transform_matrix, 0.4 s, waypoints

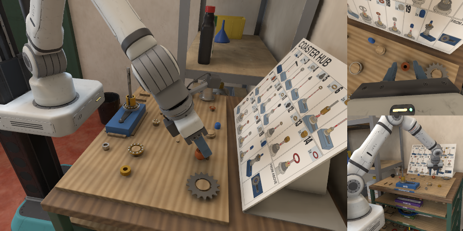R 635 -261 915, 46 21 -87, 41 -91 0, 44. Camera 618 -668 1241, -11 84 -52, 99 16 4
matrix: 0.790 0.410 0.457 0.635 0.354 -0.912 0.206 -0.261 0.501 -0.001 -0.865 0.915; gripper: 0.044

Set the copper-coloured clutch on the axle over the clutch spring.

matrix: 0.843 0.226 0.488 0.635 0.195 -0.974 0.114 -0.259 0.502 -0.001 -0.865 0.903
